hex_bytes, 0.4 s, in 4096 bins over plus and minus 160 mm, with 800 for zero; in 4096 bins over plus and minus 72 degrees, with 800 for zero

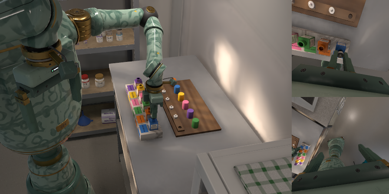R -188 379 476, 0 100 0, -54 0 -84, 110. L 32 768 941, -1 100 0, 21 0 -98, 18. Base. Camera 879, 0 59 81, 100 0 0

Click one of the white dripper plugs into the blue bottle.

8008008008008008000008027F6858800800800FFF800800800
